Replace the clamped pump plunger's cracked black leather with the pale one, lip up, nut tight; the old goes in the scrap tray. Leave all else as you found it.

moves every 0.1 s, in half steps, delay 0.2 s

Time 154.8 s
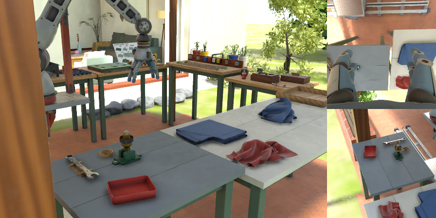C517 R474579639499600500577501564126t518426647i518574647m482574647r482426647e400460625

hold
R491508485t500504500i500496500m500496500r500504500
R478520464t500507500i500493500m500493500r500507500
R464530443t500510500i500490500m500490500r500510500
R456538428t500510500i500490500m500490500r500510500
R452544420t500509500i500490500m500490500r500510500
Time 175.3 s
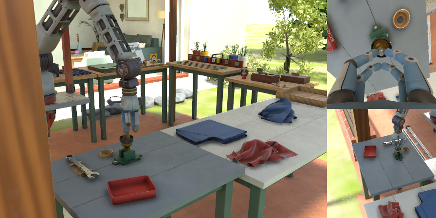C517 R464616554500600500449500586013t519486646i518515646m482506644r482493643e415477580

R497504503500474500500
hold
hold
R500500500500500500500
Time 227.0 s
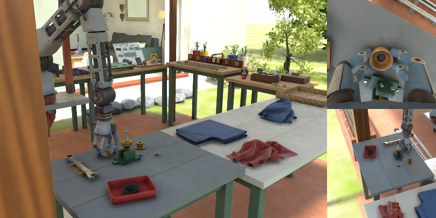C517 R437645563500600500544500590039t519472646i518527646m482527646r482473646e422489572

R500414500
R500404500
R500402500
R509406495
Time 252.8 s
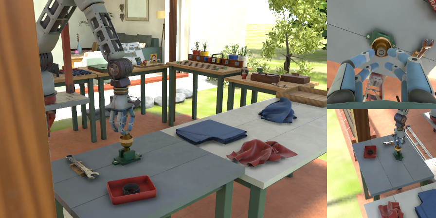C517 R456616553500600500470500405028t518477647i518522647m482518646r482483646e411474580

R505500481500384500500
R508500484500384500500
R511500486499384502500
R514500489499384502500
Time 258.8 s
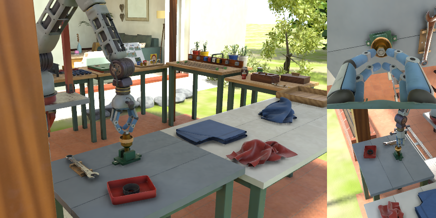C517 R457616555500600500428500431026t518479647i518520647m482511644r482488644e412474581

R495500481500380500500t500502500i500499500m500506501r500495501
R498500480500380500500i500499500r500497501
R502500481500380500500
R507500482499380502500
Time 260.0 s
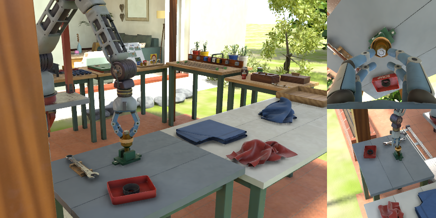C517 R462616547500600500596500529027t518479647i518522647m482521646r482479646e414477577

R514500514500378500500
R510500516500380500500
R506500518500380500500
R502500520500380500500
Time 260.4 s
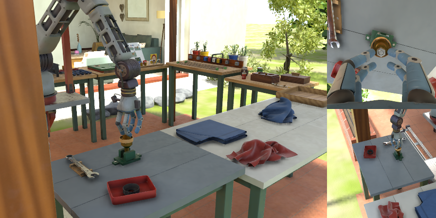C517 R465616551500600500526500596027t518479647i518522647m482521646r482479646e415478578

R498500519498380499500
R493500515498388499500
R494500511500428500500
R497500503
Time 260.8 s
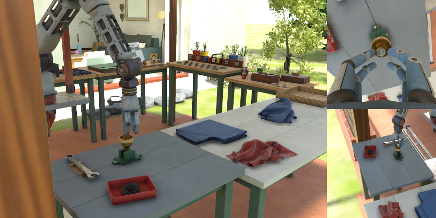C517 R464616554500600500453500588027t518479647i518522647m482521646r482479646e415477581

R500500500500496500500
hold
Rt500502500i500498500m500499500r500501500
R500500500500504500500t500506500i500494500m500496500r500505500
R501500498500516500500m500492500r500508500
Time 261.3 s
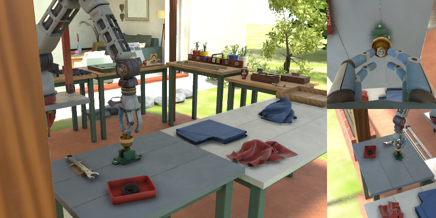C517 R464616554500600500442500582026t518479647i518521647m482521646r482479646e415477581

R505500491500554500500t500506500i500494500m500491500r500505500
R507500485500592500500t500500499i500494500m500496501r500505500
R504502483500612500500i500499499m500496500r500504500
R500500482500616500500t500506498i500492497m500496498r500506498
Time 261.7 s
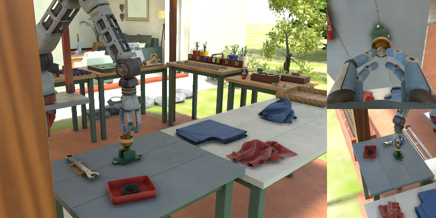C517 R465616553500600500467500594017t518484647i518517647m482514646r482485647e415477580

R497500482500616500500t500512496i500487494m500490495r500511495
R493500484500614500500t500514495i500482492m500486493r500514493
R489500486500616500500m500489495
R487500487500616500500i500482493
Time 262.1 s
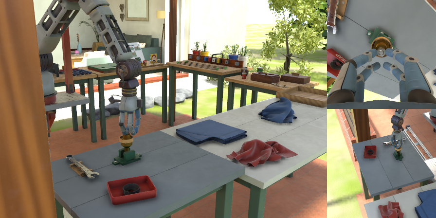C517 R464616549500600500549500587015t518484647i518516647m482507644r482493644e415478578

R485500490501616498500
R482498493501616498500
R481498498500616500500
R482500503500616500500
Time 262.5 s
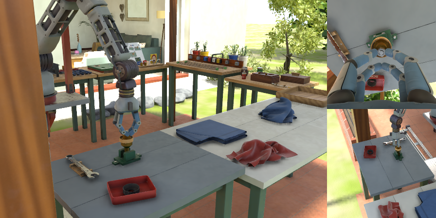C517 R461616547500600500598500520014t518485646i518515647m482506643r482494643e413477577

R482500506500616500500
R484500510500614500500
R487500513500614500500
R490498515500616500500
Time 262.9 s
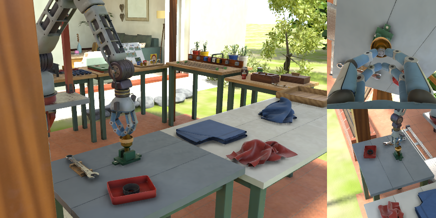C517 R457616548500600500579500439014t518485646i518515647m482506643r482494643e412476577

R493498518500616500500
R496500517500616500500
R500500518500616500500
R503500518500616500500
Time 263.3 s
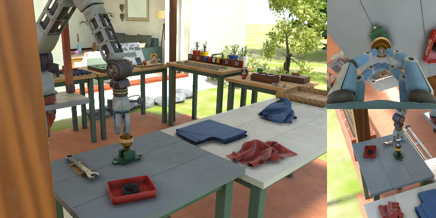C517 R456616551500600500506500400014t518485646i518515647m482506643r482494643e411475579

R507500516500616500500
R511500514501616498500
R514500511501616498500
R516498508500616500500
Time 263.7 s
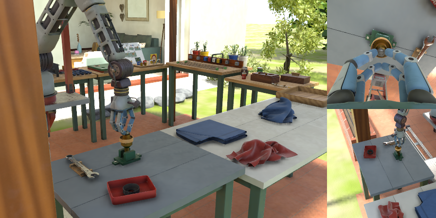C517 R457616555499600500428500430014t518485646i518515647m482506643r482494643e412475581

R517500504500616500500
R516500500500608500500
R511498499500568500500
R503500500500526500500
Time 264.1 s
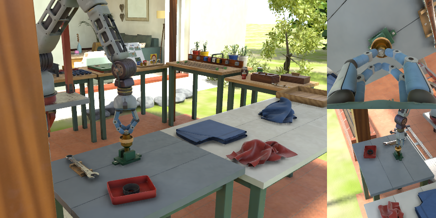C517 R461617556500600500400500508014t518485646i518515647m482506643r482494643e414476581

hold
hold
R500498500500496500500t500509497i500487495m500494498r500506498
R499498502500490500500t500503499i500495498m500498499r500502499
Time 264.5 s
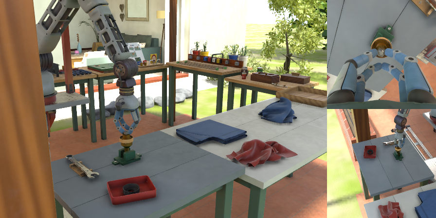C517 R462617556500600500404500528014t518485646i518515647m482506643r482494643e414476581

R496500502500472500500t500499500i500501500m500501500r500499500
R492500501500448500500
R486500499500418500500t500499500i500501500m500501500r500499500
R483500496500394500500t500499500m500501500r500499500
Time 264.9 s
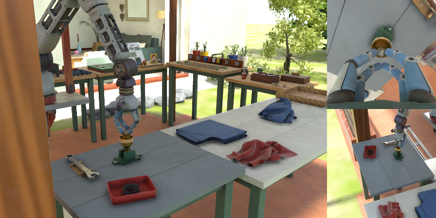C517 R461617556500600500401500513017t519483647i518516647m482507644r482493644e414475581

R482500493500382500500t500497500i500503500m500503500r500497500
R485498490500380500500t500495499i500505499m500509501r500491501
R487500487500380500500t500495499m500510502r500489502
R490500484499380502500t500498500i500503500m500509502r500490502
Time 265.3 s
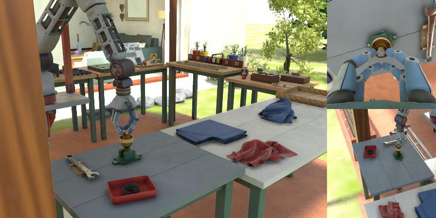C517 R457616555500600500420500440022t519481647i518518647m482509644r482491644e412474580

R494500482499380502500t500501500m500506502r500493502
R498500480500380500500m500504501
R502502481500380500500t500501500
R507500482500380500500
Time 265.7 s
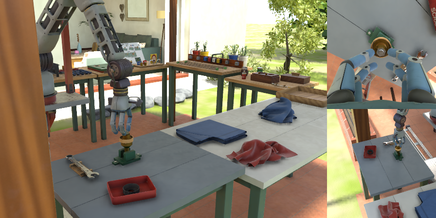C517 R456616552499600500497500400028t519478646i518522647m482519646r482480646e411475579

R511498483500380500500i500499500
R514500486500380500500
R516500490500378500500
R518500494500378500500
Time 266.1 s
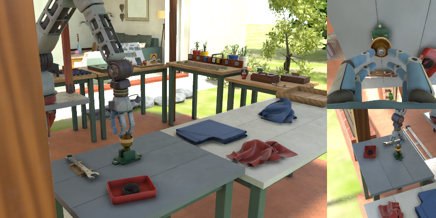C517 R457616548500600500575500434027t519479646i518522647m482521646r482479646e412476577

R518500500500380500500
R520500504500380500500
R518500507500380500500
R515500510500380500500
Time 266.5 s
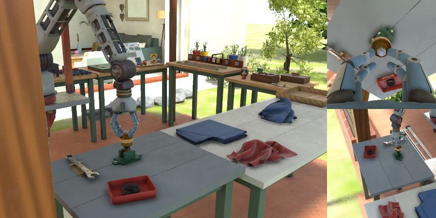C517 R461616547500600500598500518027t519479646i518521647m482521646r482479646e414478577

R514500514500380500500
R512500517500380500500
R506500518500380500500
R500500518498380499500
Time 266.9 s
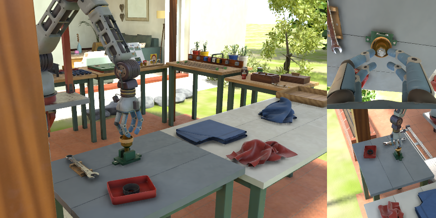C517 R464616550500600500548500588027t519479646i518521647m482521646r482479646e415478578

R496500517498380499500
R495500516499388502500
R495500509499428502500
hold
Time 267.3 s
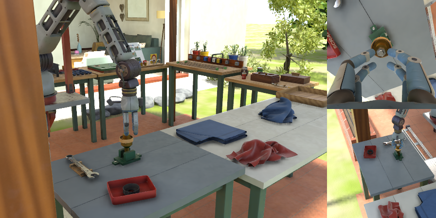C517 R464616553500600500462500593027t519479646i518521647m482521646r482479646e415477580

hold
R500500500
Rt500501500i500498500m500499500r500501500
R502500501500506500500t500505500i500495500m500496500r500505500
R503500500500518500500t500508500i500495500m500492500r500508500
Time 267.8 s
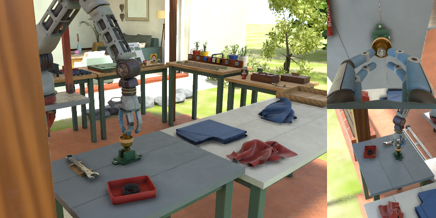C517 R464616554500600499444500583027t519479646i518521647m482521646r482479646e415477581

R504502493501554498500t500505500i500495500m500496500r500504500
R504502485501592498500t500499500i500495500m500496500r500505500
R504500483502612501500t500499500i500495500m500496500r500504500
R501500483500616500500t500505498i500494497m500495498r500505498
